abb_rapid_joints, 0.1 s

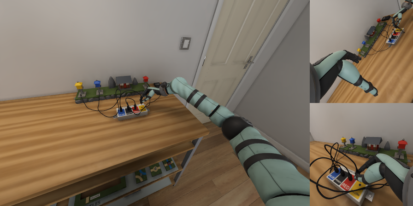R joints 76 49 -42 70 124 -61 37, 668 -97 81, -22 74 -63, 95 31 2, 0, tips 13 31 104, 13 50 106, 5 37 53. L joints 127 94 -66 110 139 -110 75, 456 271 311, 0 0 -100, -99 16 0, 81, tips 13 10 103, 18 -89 104, 3 -90 105. Torso joints 160. Base. Camera 210 -24 407, 77 -24 -59, -26 -96 6
T_ROB_R: MoveAbsJ [76.2,49.2,-42.4,70.3,123.8,-60.5,36.9], vmax, fine, tool0;
T_ROB_R: g_MoveTo 0.4;
T_ROB_R: Set_thumb [13.1,30.6,104.4];
T_ROB_R: Set_index [13.1,49.9,106.2];
T_ROB_R: Set_middle [5.0,37.3,53.1];
T_ROB_L: MoveAbsJ [127.1,94.4,-65.8,110.0,139.1,-110.1,75.0], vmax, fine, tool0;
T_ROB_L: g_MoveTo 80.6;
T_ROB_L: Set_thumb [12.7,10.3,103.3];
T_ROB_L: Set_index [17.8,-89.0,104.3];
T_ROB_L: Set_middle [3.4,-89.5,105.2];
Set_torso [160.0];
Set_base [0.0,0.0,0.0];

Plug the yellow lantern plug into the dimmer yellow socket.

T_ROB_R: MoveAbsJ [75.4,49.0,-42.3,70.2,123.9,-60.5,36.5], vmax, fine, tool0;
T_ROB_R: g_MoveTo 0.3;
T_ROB_R: Set_thumb [14.2,42.6,100.4];
T_ROB_R: Set_index [15.1,37.7,102.1];
T_ROB_R: Set_middle [4.9,37.3,53.4];
Set_base [0.0,-0.2,0.0];
